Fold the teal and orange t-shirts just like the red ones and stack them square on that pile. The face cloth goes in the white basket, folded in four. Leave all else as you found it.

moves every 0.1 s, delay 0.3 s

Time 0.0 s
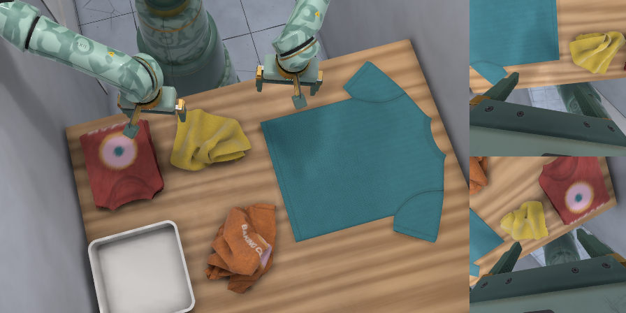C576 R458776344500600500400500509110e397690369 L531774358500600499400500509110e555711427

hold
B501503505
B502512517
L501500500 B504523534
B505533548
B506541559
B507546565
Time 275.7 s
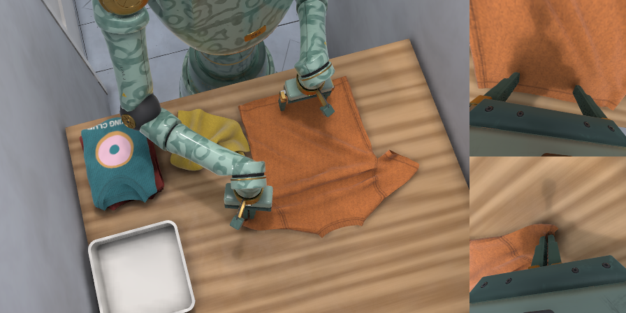C576 R511824294503596474401505509004e448775347 L548824369500600500403500475107e552785440

Le545496492
Le548493489
Le549489486
Le548485483
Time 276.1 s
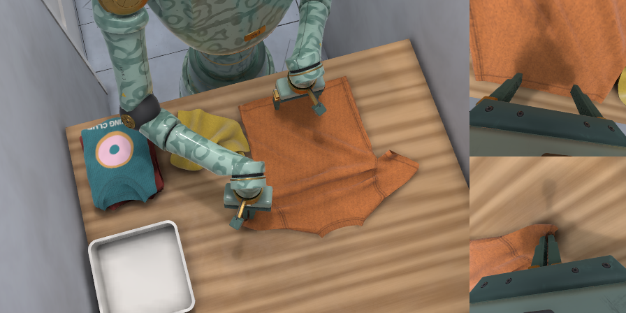C576 R511824294503596474401505509004e448774347 L543820368502600499403502475083e556784437

Le547481481
L500500500500500501485e542478479
L490497500500500500500e528480476
L476494499500500499484e504490476
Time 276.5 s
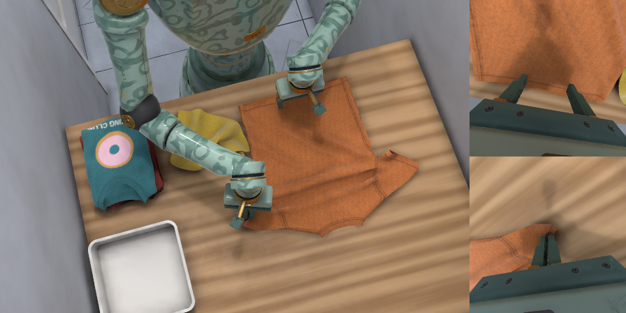C576 R511824294503596474401505509004e448775347 L543820368502600499403502475079e575780431

L463493498500500499500
L458493499500500498485
L458495499
L460497498499501498500
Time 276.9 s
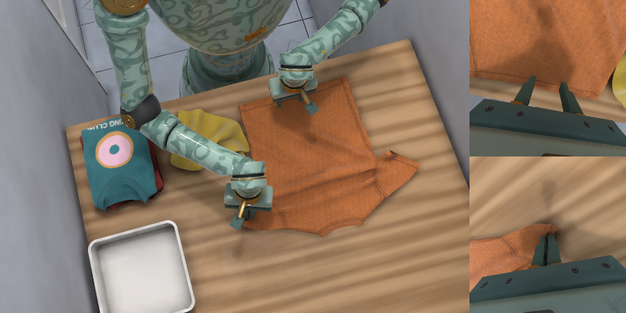C576 R511824294503596474401505509004e448775347 L538819368503600499403502475048e585773422

L463505497
L465515496
L476520497
L489519499
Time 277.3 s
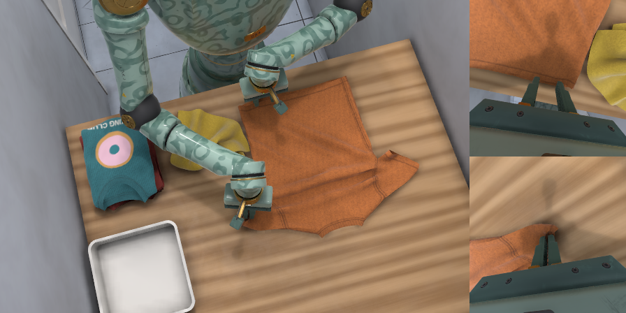C576 R511824294503596474401505509004e448775347 L519817368506600498403505475033e573775414

L498513500
hold
hold
hold
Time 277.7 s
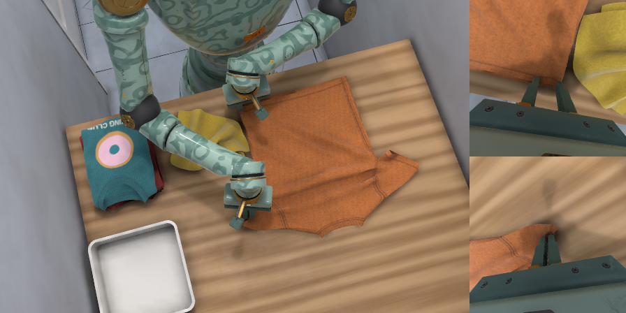C576 R511824294503596474401505509004e448775347 L511825367506600498403506475033e564776412

L500497495500499500500
L499495491
L498498490500499500500
L498502491
L499503495
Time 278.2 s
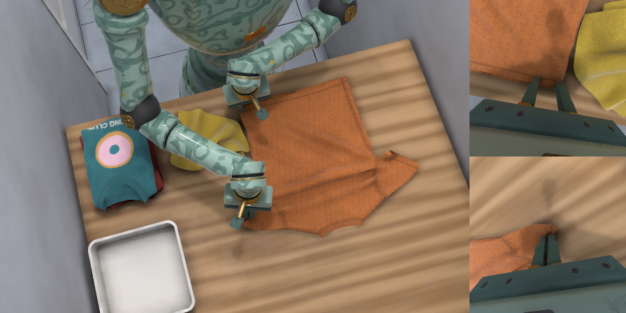C576 R511824294503596474401505509004e448775347 L511825366506600498403505475033e564776412

hold
hold
hold
L500500500
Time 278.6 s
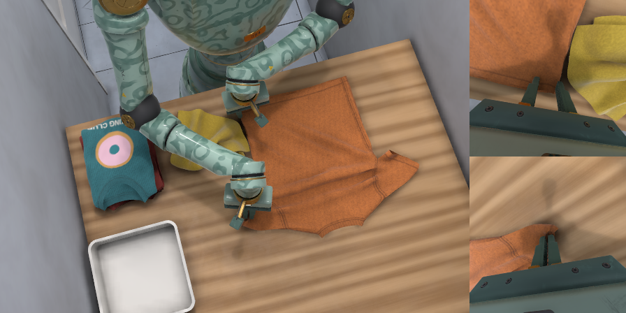C576 R511824294503596474401505509004e448775347 L510825363506600498404505474033e562775410

L500502500
hold
L500502501
L500503500
L500503500
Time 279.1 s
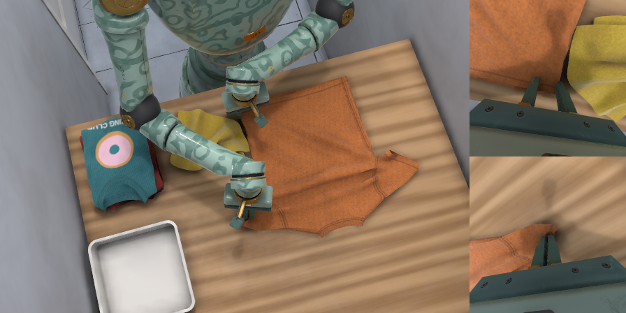C576 R511824294503596474401505509004e448775347 L510826362506600498404505474033e562775410

L500502500
L500502501
L501503501
L501503500
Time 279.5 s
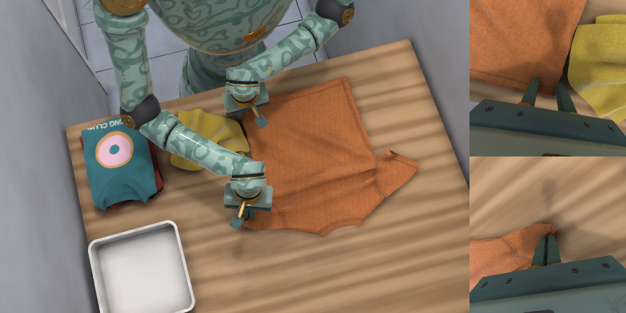C576 R511824294503596474401505509004e448775347 L510827362506600498404505474033e562775410

L501503501500500500490
L503502501500500500490
L504502501500500500496
L505502502
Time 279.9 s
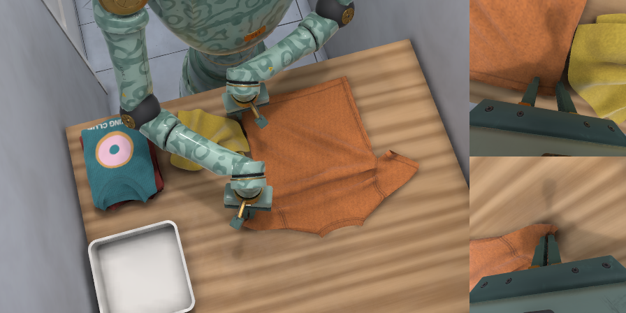C576 R511824294503596474401505509004e448775347 L510827362506600498403505474032e562775410

L505502502500500499492
L505502502
L505502502500500499496
L505502502
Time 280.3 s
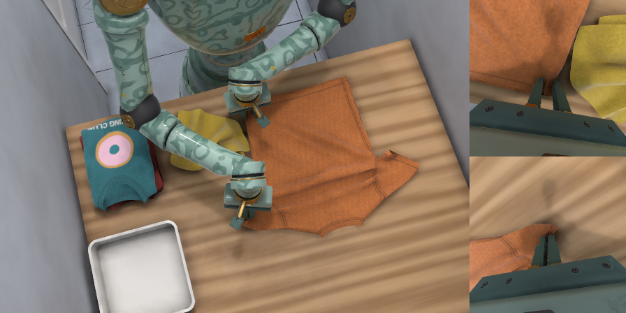C576 R511824294503596474401505509004e448775347 L511827363505600498403504474020e563775411

L504502502500499500495
L503502501
hold
hold
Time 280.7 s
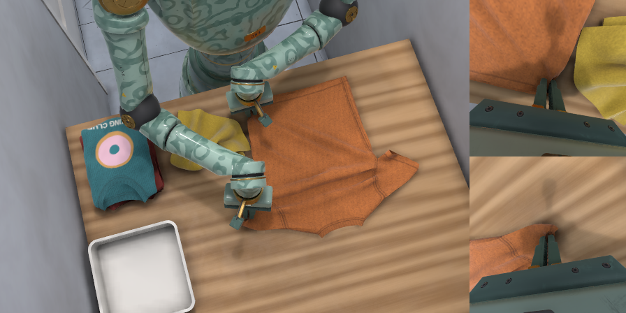C576 R511824294503596474401505509004e448775347 L513827363506600498403505474003e565775411

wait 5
L501499503
L500497506
L499497508
L499498510
L499499512
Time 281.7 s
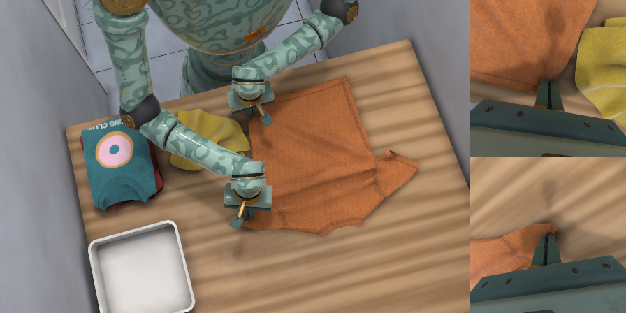C576 R511824294503596474401505509004e448775347 L513827363506600498404505474003e565775412

L500499512
L500499508
hold
hold
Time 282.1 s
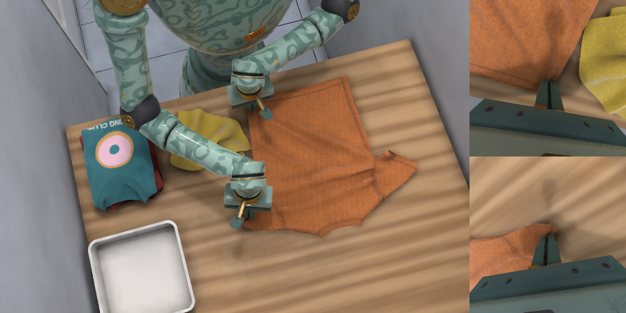C576 R511824294503596474401505509004e448775347 L513826367506600498404505474003e566776414

hold
hold
R501493501499498500500 L500498500
R503486501499495500500 L501495500
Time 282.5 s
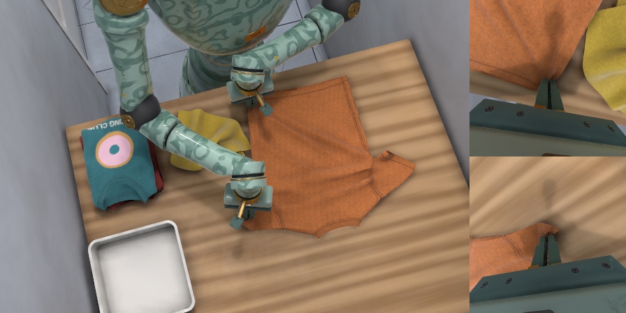C576 R511824294503596474401505509004e448775347 L513826369506600498404505474003e567777416

R506479502499493500500 L501493501500501501500
R510475503499491501500 L503492502
R515475506498490501500 L504492501500500501500
R519477507498490501500 L505492501
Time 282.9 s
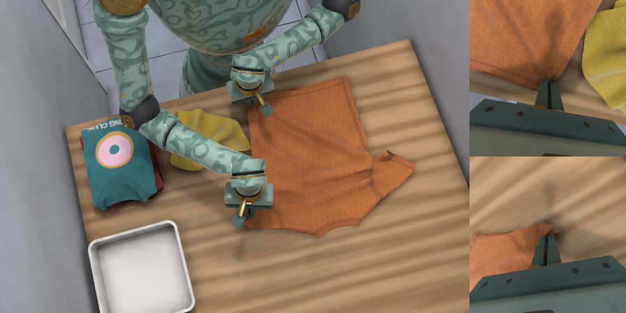C576 R512821294504596473400505504004e448775347 L514825369505600498404505474003e567777415

R522480509499491501500 L506493502500500501500
R525482510499491500500 L507494502
R526486511498491500500 L508495502
R526490511498492501500 L507496502500500500500
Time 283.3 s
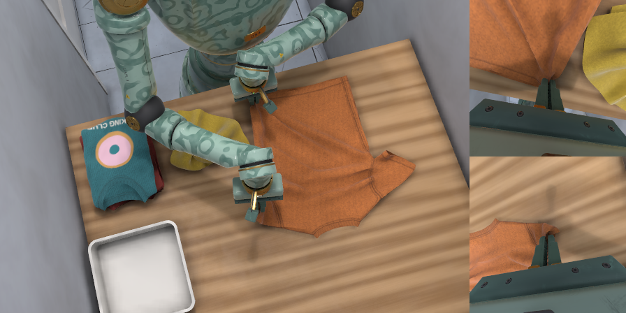C576 R517812296506596471400504492004e451774346 L515822370504600498403503474003e569777416

R527493511499492501500 L507497503500500501500
R529494512499492500500 L508497503
R529496512499492500500e517494497 L508498502500500501500
R529499512499492500500 L508500502
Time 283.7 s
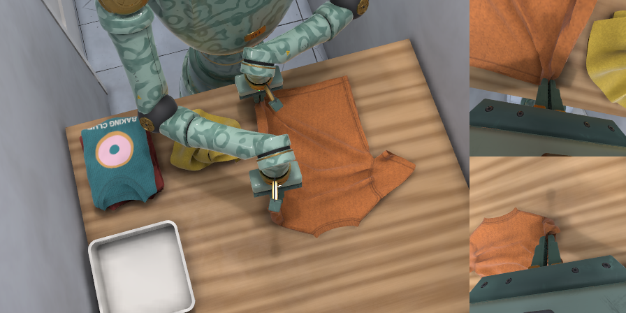C576 R527806300509595470402503480004e459773345 L518820370503600497403502474003e572776417

R528501511499492500500 L508501502
R529504512499492500500 L508501503500500501500
R528506512498491500500 L508501503
R527508511498491500500 L507502502499501501500
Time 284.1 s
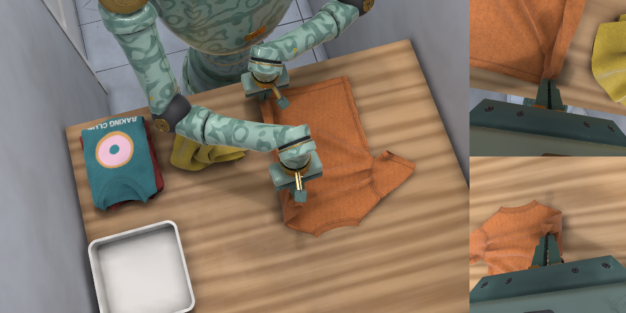C576 R541805305512595470406502467004e467771344 L522819371502600497403501474003e575776419

R526510511499491500500 L507503502
R525514511499491500500 L507504502500500501500
R523517510498491500500 L507505502
R520520509498491500500 L506506502500500501500
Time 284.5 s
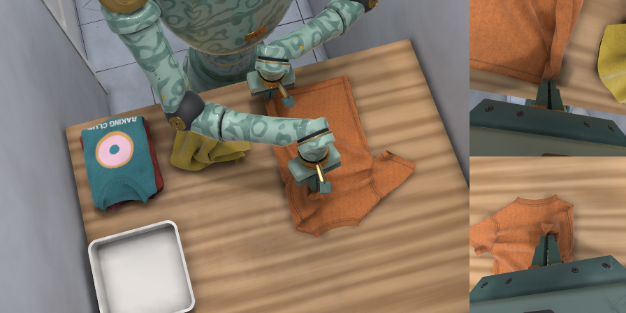C576 R551807309515594470410501457004e474768345 L524820372500600497403499475003e578776421

R515523506498490500500 L504507501
R512525506498489499500 L503508501499500501500
R507522504499491499500 L502507501
R504517502499494500500 L501505501
